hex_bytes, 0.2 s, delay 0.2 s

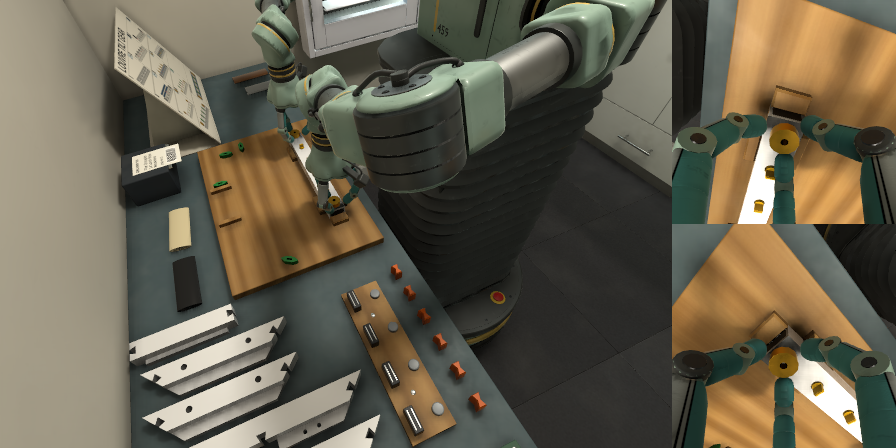R -151 544 770, 0 100 1, 63 1 -78, 34, tips 0 -25 147, 22 12 147, -21 13 146. L -49 545 521, -2 100 -1, -36 -1 -93, 34, tips 0 25 147, 22 -13 147, -21 -12 147. Base. Camera 1368, -6 77 64, 100 8 0

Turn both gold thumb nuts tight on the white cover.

8047FE7F77F57E62D7C378008008008008008008008008008017FC7F57EA80F322C31800800800800800800800800800800800800
